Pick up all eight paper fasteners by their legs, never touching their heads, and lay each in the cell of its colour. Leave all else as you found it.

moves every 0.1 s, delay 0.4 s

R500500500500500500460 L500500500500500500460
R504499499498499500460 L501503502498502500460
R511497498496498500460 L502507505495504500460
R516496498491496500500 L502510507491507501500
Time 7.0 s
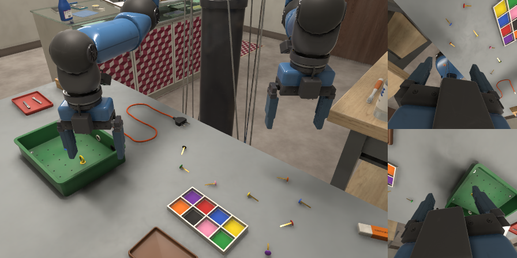C535 R450603375500600500400500500094e467548453 L555587381500600500400500500094e574549456

R518495498486494499460 L502510508486511501460
R518495498482492498460 L502509508482515502460
R517495498479491498460 L501508508479517504460
R517496498478491497464 L501508508479517506464
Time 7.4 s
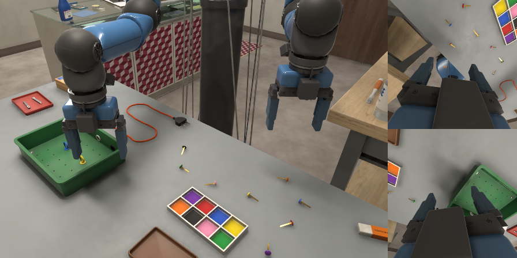C535 R453603374500600495400500497082e468549454 L556589382500600495400500504082e575550459

R517496498478491496500 L502509508479517507500
R516495498479491496500 L502509508481516508500
R516495498481492495500 L502509508483515508500
R516496498485494496500 L503509507486512507500
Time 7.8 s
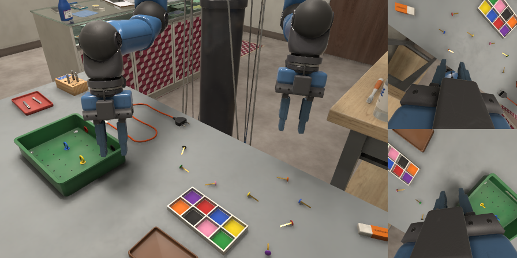C535 R461601373505594467401500485024e471554468 L557593386491594468404500528024e579556477

R516497497489495497500 L503510507490509506500
R512498497493497498500 L502508506494505504500
R507500499 L501505503497502502500
L500503502
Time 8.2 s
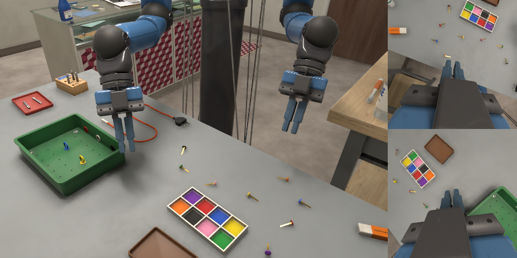C535 R468599372517580442404500472009e473558483 L558597389470580448413500550009e584558497

R501500500500500499500
L500500500
hold
hold
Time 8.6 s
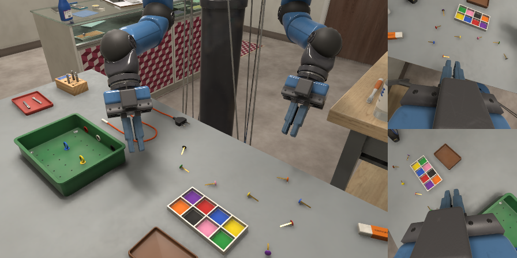C535 R473598371520574436405499469009e474558487 L558600391463574444417500556009e584558504

R502502504
R507505509500501500500
R513510517501505501500
R519514525502510501500
R524517531504515500500
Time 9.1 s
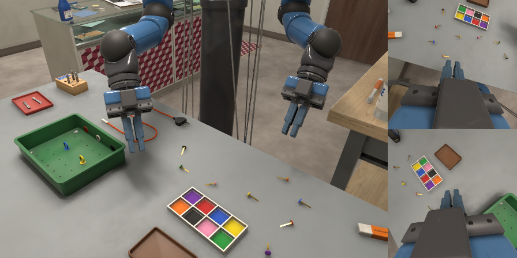C535 R473598371521574436405500469009e474558487 L558600391463574444417500556009e584558504

R526519535505521500500
R526521536505524501500
R525522534505525500500
R520519529504521499500
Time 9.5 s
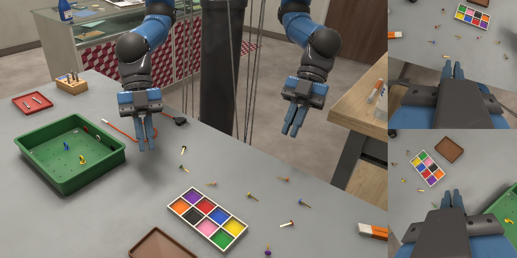C535 R478603378515575436403500477009e476558496 L558601391463574444417500556009e584558504

R514515521502514499500
R509511512501508499500
R505507506
R502503502
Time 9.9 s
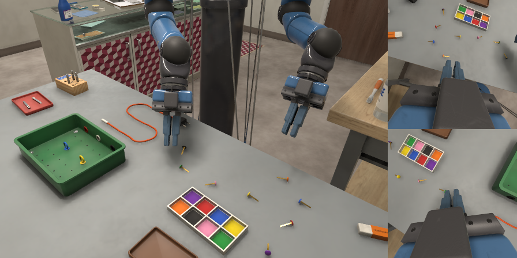C535 R490612394493580441401500511009e473558506 L558600391463574444417500556009e584558504

R500501501501500500500
hold
hold
hold
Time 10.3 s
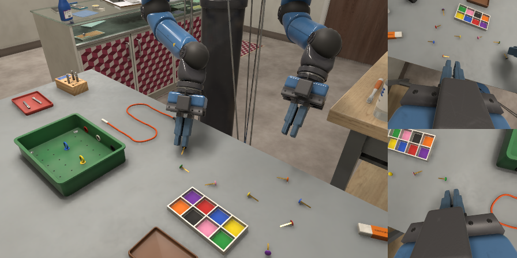C535 R494617401485581444403500525009e471557506 L558600391463574444417500556009e584558504

R500504499
R500508498
R500510498
R500511500
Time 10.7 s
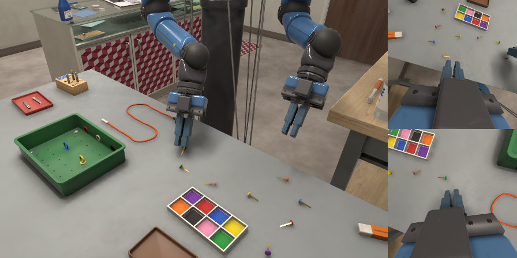C535 R494617401485582445403500525009e471557506 L558600391463574444417500556009e584558504

R500509500
R500505500
R500502500
hold
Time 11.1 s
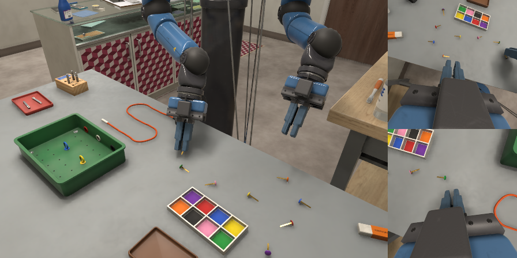C535 R494621400485582445403500525009e471558505 L558600391463574444417500556009e584558504

hold
R500502501500500500491
hold
hold
hold
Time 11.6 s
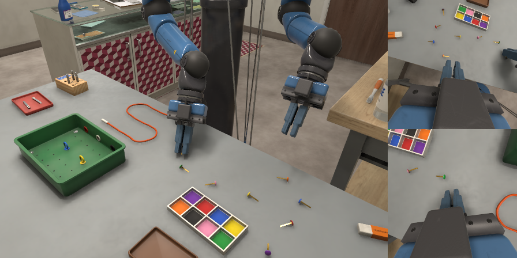C535 R494622400485582444403500525009e471558504 L558600391463574444417500556009e584558504

hold
hold
R499497500
R499488500
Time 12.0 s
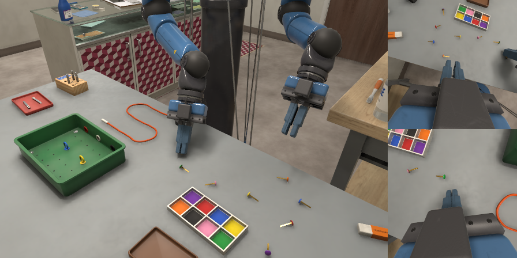C535 R494622400485581444403500525003e471558504 L558600391463574444417500556009e584558504

R501481494500497500500
R504481484500491500500
R507484471501482500500
R509488459501474500500
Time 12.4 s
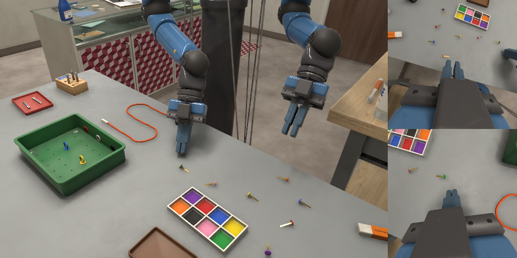C535 R494621400485582444403500525002e471558505 L558600391463574444417500556009e584558504

R510493452500471500500
R510496450500470500500
R510498450500469500500
R510500452499470500500
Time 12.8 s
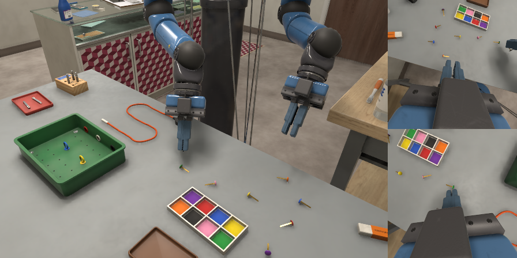C535 R496614391497582443400500505002e473558501 L558600391463574444417500556009e584558504

R510502453499472500500
R510504454500474500500
R508505461500478500500
R505505472500486500500
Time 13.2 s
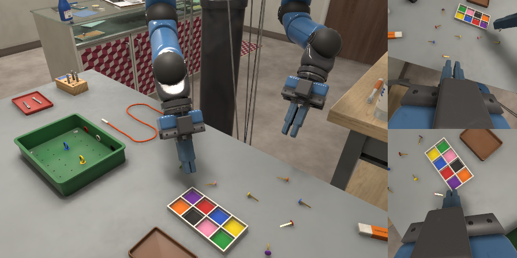C535 R501613368523582448408500460002e478557481 L558600391463574444417500556009e584558504

R503505483500492500500
R501503492
R501501498
hold
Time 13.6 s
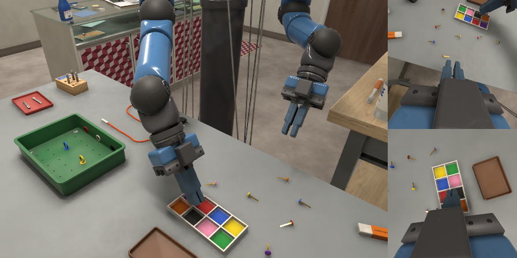C535 R505615349540582459428500430002e478549454 L558601391463574444417500556009e584558504

hold
R500501500
hold
hold
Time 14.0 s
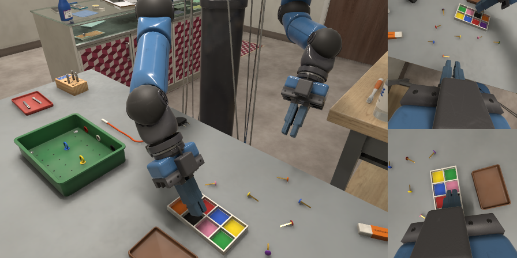C535 R505616346542582461432500427002e478544445 L558600391463574444417500556009e584558504

R499503501
R499507501
R500509500
R500509499
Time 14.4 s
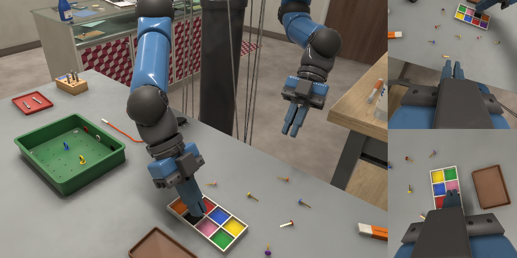C535 R506616346542582461432500427002e478544445 L558601391463574444417500556009e584558504

R500507500
R500504500
R500502500
hold
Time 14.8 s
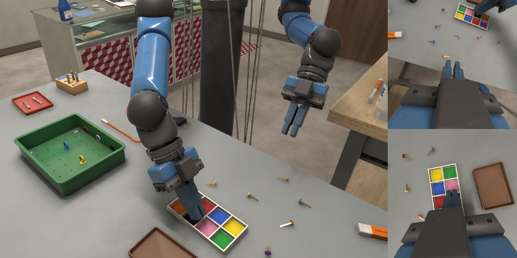C535 R505619346542582461432500427002e478543444 L558600391463574444417500556009e584558504

hold
R500500501500500500510
R500500501500500500508
hold
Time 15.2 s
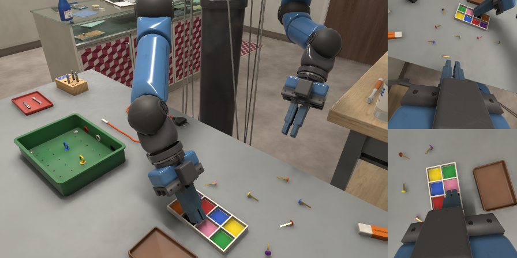C535 R505621346542582461432500427002e478542443 L558600391463574444417500556009e584558504

hold
hold
hold
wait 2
R500498500
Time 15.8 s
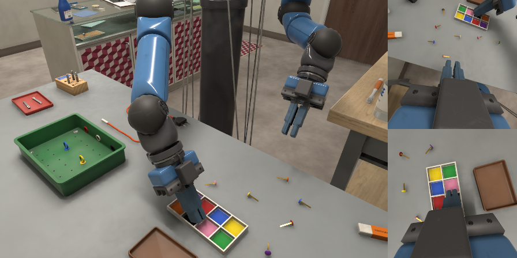C535 R505621346542582461431500427003e478542443 L558600391463574444417500556009e584558504

R500490500
R500483501
R499481508500499500500
R498483518500497500500
R496488531500496500500
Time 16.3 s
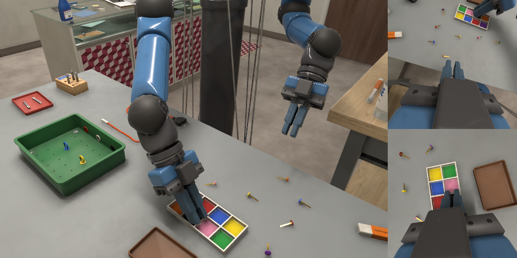C535 R505621346542582461432500427010e478542443 L558600391463574444417500556009e584558504

R495493540500495500500
R495499545500495500500
R495503545500494500500
R495507544500494500500
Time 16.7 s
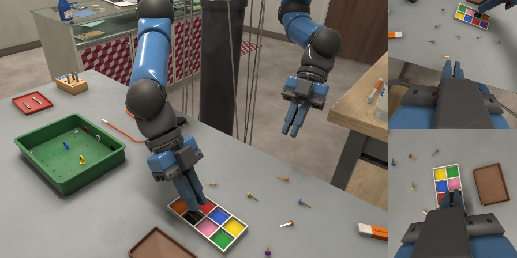C535 R505613350543582461433500426010e477547450 L558601391463574444417500556009e584558504

R495509542500495499500
R497510533
R498509520500498500500
R499506510
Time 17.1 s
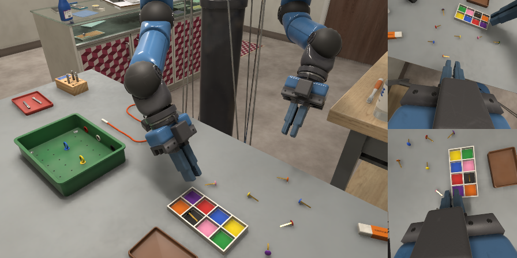C535 R502612369545582465439500421010e476555469 L558600391463574444417500556009e584558504

R499503504
hold
hold
hold
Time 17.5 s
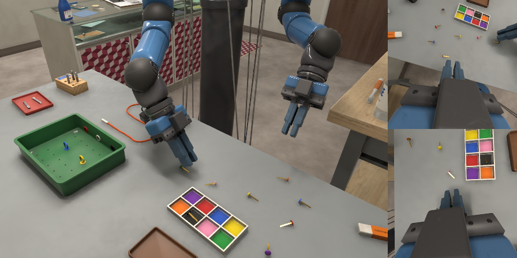C535 R501616383547582467443500418010e475557482 L558600391463574444417500556009e584558504

hold
Re500504500 L500499500e500504500
R500499500e500508500 Le500508499
Re500512501 L500499500e500512499
Re500514501 Le500514499
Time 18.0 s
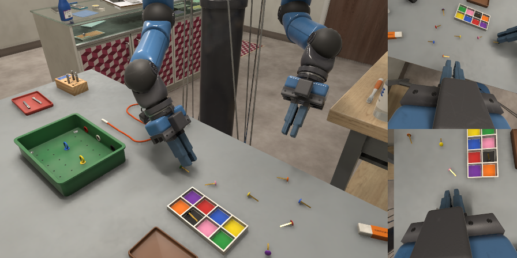C535 R500617384547582467443500418010e475557483 L558600391463574444417500556009e584558504

Re500517501 Le500517498
Re500519500 Le500519497
Re500520500 Le500520497
Re500519499 Le500520496
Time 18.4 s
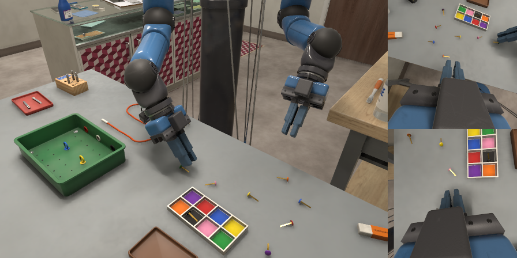C535 R500617384547582467443500418010e475561483 L558600391463574444417500556009e584561504

Re500518498 Le500519496
Re500517498 L500500500e500517496
Re500514498 Le500515496
R500500500e500511498 Le500512496
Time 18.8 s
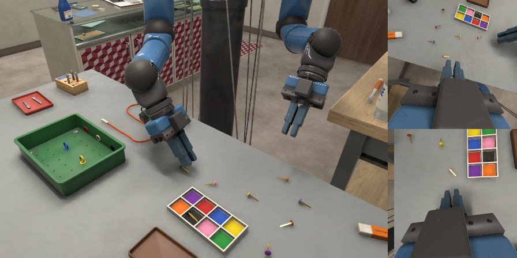C535 R500617384547582467443500418010e475569483 L558600391463574444417500555009e584569503

Re500508498 L500500500
hold
hold
hold
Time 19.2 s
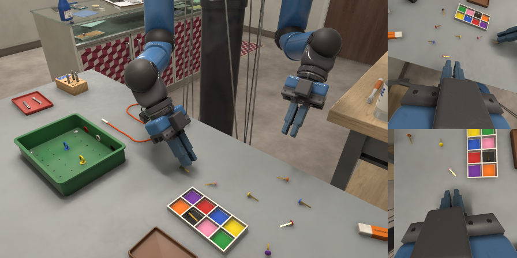C535 R500617384547582467443500418010e475576483 L558600391463574444417500556009e584577501

hold
R500505500500501500500
R500509499500502500500
R500511499
R500511500
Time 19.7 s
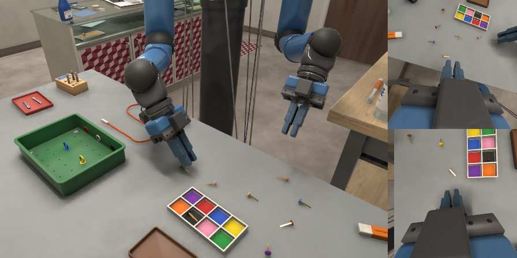C535 R500617384547582467443500418010e475578483 L558600391463574444417500556009e584579500

R500509500
R500505500
hold
hold
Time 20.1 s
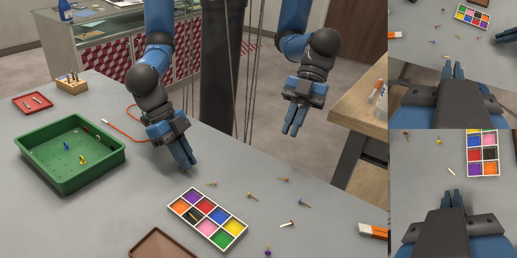C535 R500620384547582467442500419010e475578483 L558600391463574444417500556009e584579501

R500501500501501500490
hold
R500501500500500500500
hold
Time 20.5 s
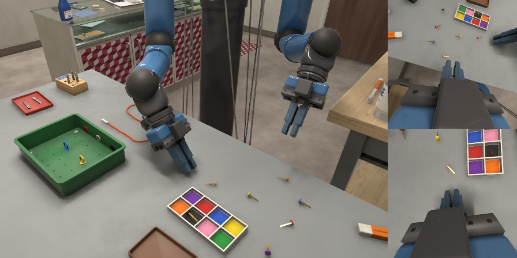C535 R500622384547582466442500419010e475578483 L558600391463574444417500556009e584579501

hold
hold
R501496501
R501487501
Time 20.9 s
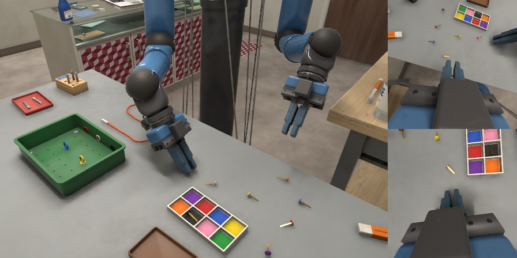C535 R500622384547582466441500419008e475578483 L558600391463574444417500556009e584579501

R502481495
R505481485500501500500
R509484474500502500500
R514488462500503500500
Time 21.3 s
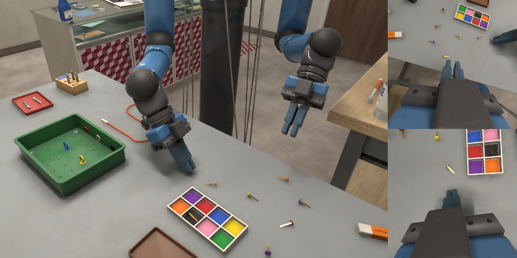C535 R500622384547582466441500419002e475578483 L558600391463574444417500556009e584579501

R517493455500504500500
R517496454500504500500
R516498454499504500500
R516499454499504500500
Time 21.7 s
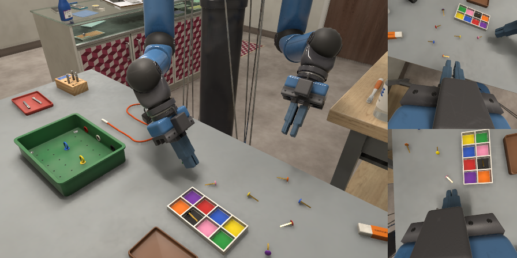C535 R504613375546582465440500420002e476576472 L558600391463574444417500556009e584579501

R516502455500503500500
R517505455500503500500
R514506461499503501500
R509506472499502501500
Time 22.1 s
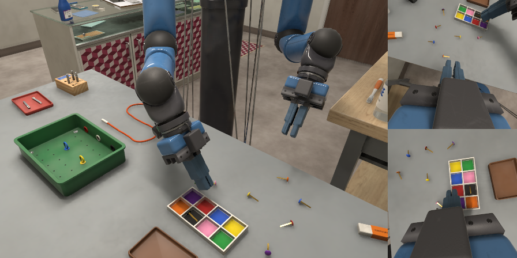C535 R510612357544582463436500423002e478571458 L558600391463574444417500556009e584579501

R506506484
R502504493
R500501498
hold
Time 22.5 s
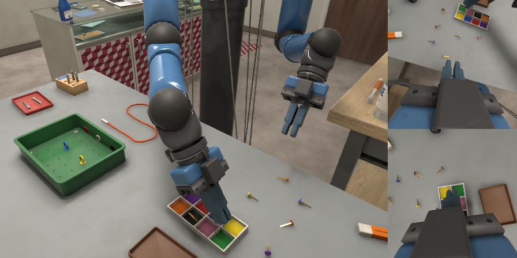C535 R518614336542582461432500426002e483558437 L558601391463574444417500555009e584579501

R500500500
hold
hold
R500504500
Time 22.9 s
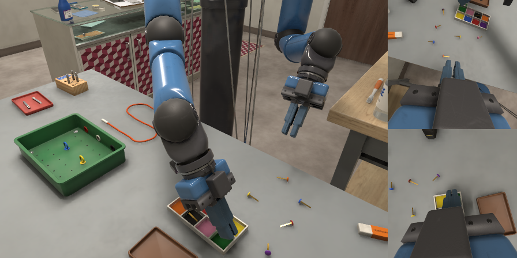C535 R519616333542582461432500427002e484556435 L558600391463574444417500556009e584579501

R499508500
R499509500
R500509500
R500508500
R500504500
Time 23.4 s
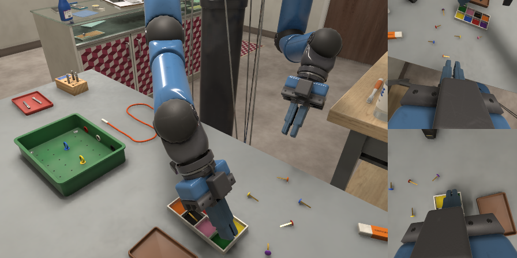C535 R519617333542582461432500427002e484556434 L558600391463574444417500556009e584579501

R500501500
hold
hold
R500500500500501500510
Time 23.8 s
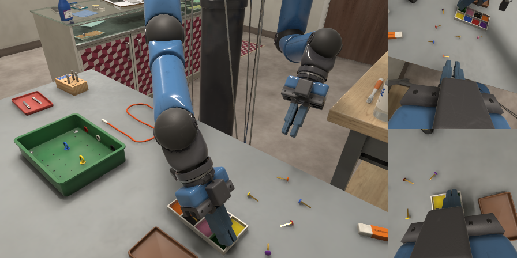C535 R519621333542582461432500427002e484555433 L558600391463574444417500556009e584579501

R500500500500501500508
hold
hold
hold
hold
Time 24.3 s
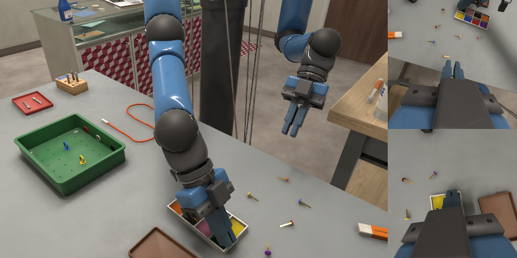C535 R519621333542582460431500427002e484555434 L558600391463574444417500556009e584579501

R500498500
R500490500
R501482501
R509481505500499500500
